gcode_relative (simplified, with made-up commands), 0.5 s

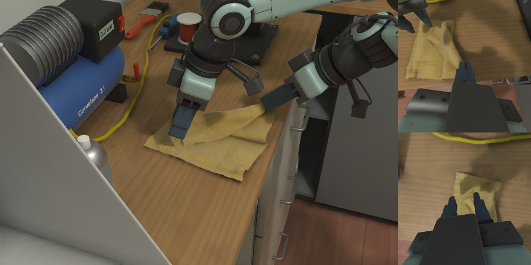R 531 -155 52, 34 1 -94, 3 -100 0, 38. L 374 -227 60, 68 -22 -70, -45 -88 -15, 2. Camera 404 461 541, 12 -77 -63, -99 -13 -2

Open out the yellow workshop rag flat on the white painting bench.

T1 G91 G1 X-0.1 Y-0.1 Z0.0
T2 G91 G1 X-0.6 Y-0.4 Z-0.5 A0.5 B0.2 C0.2 S3.6
